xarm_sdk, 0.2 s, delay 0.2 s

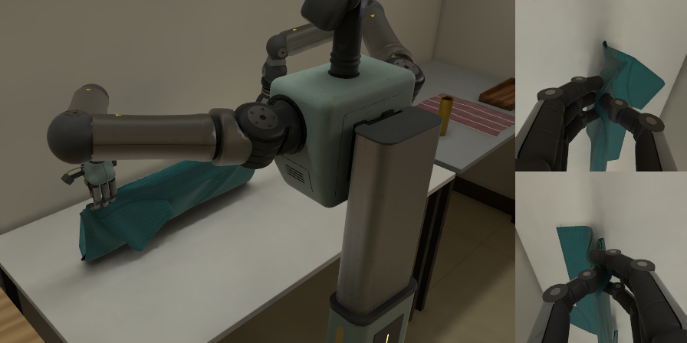R 541 -199 249, 18 0 -98, -98 -7 -18, 0, tips 0 -2 142, 23 -5 142, 0 14 148, -23 2 145. L 500 415 251, 18 0 -98, 98 6 18, 1, tips 0 6 142, 23 -7 145, 0 -13 147, -23 -6 145. Base. Camera -691 890 1064, 65 -56 -51, -64 -76 2
right.set_servo_cartesian([540.7, -198.9, 248.8, -169.7, -0.5, -86.2])
right.set_gripper_position(0)
right.move_thumb(0.0, -2.2, 142.2)
right.move_index(23.0, -4.5, 141.6)
right.move_middle(0.0, 14.2, 148.4)
right.move_ring(-23.0, 1.8, 144.6)
left.set_servo_cartesian([499.7, 415.1, 250.7, 169.5, 0.4, 93.5])
left.set_gripper_position(8)
left.move_thumb(0.0, 6.3, 142.0)
left.move_index(23.0, -6.8, 144.6)
left.move_middle(0.0, -12.6, 146.8)
left.move_ring(-23.0, -6.3, 144.7)
base.move(0.0, 0.0, 0.0)

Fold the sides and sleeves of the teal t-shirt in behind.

right.set_servo_cartesian([511.5, -201.2, 221.7, -166.4, -0.5, -86.2])
right.move_thumb(0.0, 14.6, 132.1)
right.move_index(23.0, -4.7, 141.5)
right.move_middle(0.0, -5.6, 140.8)
right.move_ring(-23.0, -6.0, 140.6)
left.set_servo_cartesian([470.9, 413.1, 223.7, 166.2, 0.3, 93.5])
left.set_gripper_position(0)
left.move_thumb(0.0, -9.5, 133.5)
left.move_index(23.0, 0.2, 141.1)
left.move_middle(0.0, 0.6, 141.2)
left.move_ring(-23.0, 1.5, 141.4)
